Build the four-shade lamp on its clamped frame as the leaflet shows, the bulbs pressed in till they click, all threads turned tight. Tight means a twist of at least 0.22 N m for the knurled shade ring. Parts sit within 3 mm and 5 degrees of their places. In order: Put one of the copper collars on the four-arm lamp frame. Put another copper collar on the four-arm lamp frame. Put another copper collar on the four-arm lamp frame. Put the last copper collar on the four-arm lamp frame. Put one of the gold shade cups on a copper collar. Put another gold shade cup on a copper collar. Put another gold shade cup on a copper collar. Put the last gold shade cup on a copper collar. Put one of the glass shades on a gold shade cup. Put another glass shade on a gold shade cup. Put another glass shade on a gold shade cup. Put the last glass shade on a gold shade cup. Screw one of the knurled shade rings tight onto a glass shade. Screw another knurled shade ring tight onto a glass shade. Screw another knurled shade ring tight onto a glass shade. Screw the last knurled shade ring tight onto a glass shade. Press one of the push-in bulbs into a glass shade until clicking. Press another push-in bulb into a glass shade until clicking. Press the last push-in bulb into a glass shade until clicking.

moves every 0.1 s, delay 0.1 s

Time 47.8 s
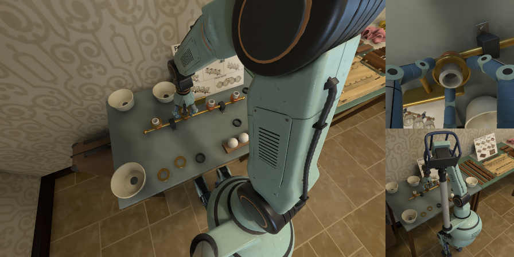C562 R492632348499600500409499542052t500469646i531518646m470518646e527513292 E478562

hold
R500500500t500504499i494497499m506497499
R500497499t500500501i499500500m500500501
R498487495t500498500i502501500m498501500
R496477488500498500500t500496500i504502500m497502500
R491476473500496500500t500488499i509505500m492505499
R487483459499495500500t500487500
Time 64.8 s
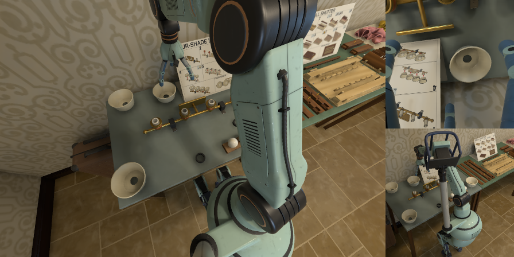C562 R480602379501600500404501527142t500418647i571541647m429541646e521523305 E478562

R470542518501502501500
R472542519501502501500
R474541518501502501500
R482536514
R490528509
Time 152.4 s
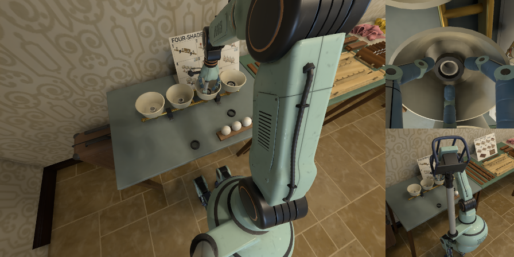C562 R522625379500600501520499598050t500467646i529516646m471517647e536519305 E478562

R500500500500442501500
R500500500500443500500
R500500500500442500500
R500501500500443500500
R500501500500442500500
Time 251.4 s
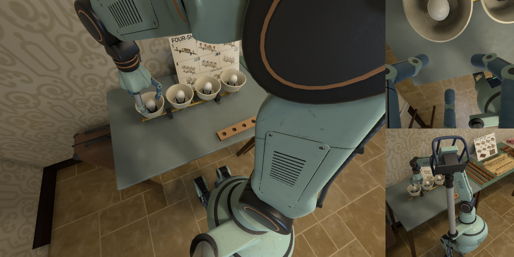C562 R458591330500600500591500459069t500458647i537521646m463521646e526508279 E478562

hold
hold
hold
hold
hold
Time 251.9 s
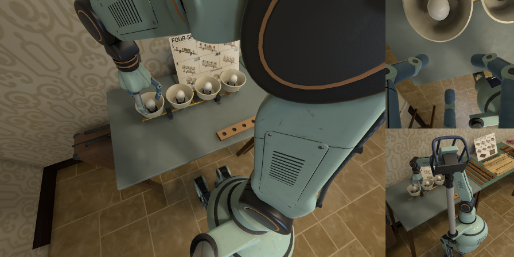C562 R458591330500600500591500459069t500458647i537521646m463521646e526509279 E478562

hold
hold
hold
hold
hold
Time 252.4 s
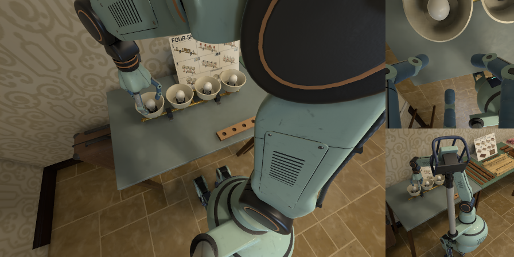C562 R458591330500600500591500459069t500458647i537521646m463521646e526509279 E478562

done
